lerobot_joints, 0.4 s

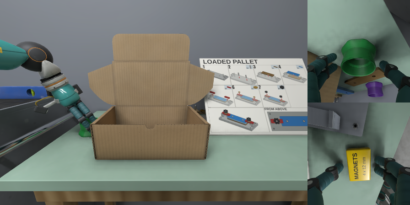R joints 93 85 -110 70 -64 64 -19, 465 -560 876, -1 1 -100, -97 -24 1, 61, tips 0 -40 145, 12 39 146, -12 39 147. L joints 71 62 -58 85 -93 62 78, 594 231 897, 29 -32 -90, 73 68 0, 85, tips 0 51 146, 12 -51 147, -12 -51 147. Torso joints 471. Base. Head 0 14. Camera 201 0 1071, 97 0 -25, 0 -100 0
{"right_j1.pos": 92.7, "right_j2.pos": 85.4, "right_j3.pos": -110.1, "right_j4.pos": 70.2, "right_j5.pos": -63.8, "right_j6.pos": 63.6, "right_j7.pos": -18.5, "right_grip.pos": 49, "right_thumb_x.pos": 0.0, "right_thumb_y.pos": -39.5, "right_thumb_z.pos": 145.3, "right_index_x.pos": 11.5, "right_index_y.pos": 38.9, "right_index_z.pos": 146.4, "right_middle_x.pos": -11.5, "right_middle_y.pos": 39.0, "right_middle_z.pos": 146.6, "left_j1.pos": 70.7, "left_j2.pos": 62.2, "left_j3.pos": -58.0, "left_j4.pos": 85.0, "left_j5.pos": -92.8, "left_j6.pos": 62.0, "left_j7.pos": 78.1, "left_grip.pos": 67, "left_thumb_x.pos": 0.0, "left_thumb_y.pos": 50.7, "left_thumb_z.pos": 145.6, "left_index_x.pos": 11.5, "left_index_y.pos": -51.5, "left_index_z.pos": 146.9, "left_middle_x.pos": -11.5, "left_middle_y.pos": -51.5, "left_middle_z.pos": 146.9, "t1.pos": 470.5, "forward.pos": 0.0, "left.pos": 0.0, "turn_left.pos": 0.0, "pan.pos": 0.1, "tilt.pos": 14.4}

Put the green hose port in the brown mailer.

{"right_j1.pos": 92.7, "right_j2.pos": 85.4, "right_j3.pos": -110.1, "right_j4.pos": 70.2, "right_j5.pos": -63.8, "right_j6.pos": 63.6, "right_j7.pos": -18.5, "right_grip.pos": 37, "right_thumb_x.pos": 0.0, "right_thumb_y.pos": -32.1, "right_thumb_z.pos": 145.3, "right_index_x.pos": 11.5, "right_index_y.pos": 31.2, "right_index_z.pos": 146.4, "right_middle_x.pos": -11.5, "right_middle_y.pos": 31.3, "right_middle_z.pos": 146.6, "left_j1.pos": 70.7, "left_j2.pos": 62.2, "left_j3.pos": -58.0, "left_j4.pos": 85.1, "left_j5.pos": -92.8, "left_j6.pos": 62.0, "left_j7.pos": 78.1, "left_grip.pos": 60, "left_thumb_x.pos": 0.0, "left_thumb_y.pos": 48.1, "left_thumb_z.pos": 145.6, "left_index_x.pos": 11.5, "left_index_y.pos": -46.1, "left_index_z.pos": 146.9, "left_middle_x.pos": -11.5, "left_middle_y.pos": -46.1, "left_middle_z.pos": 146.9, "t1.pos": 470.5, "forward.pos": 0.0, "left.pos": -0.1, "turn_left.pos": 0.0, "pan.pos": 0.2, "tilt.pos": 14.4}
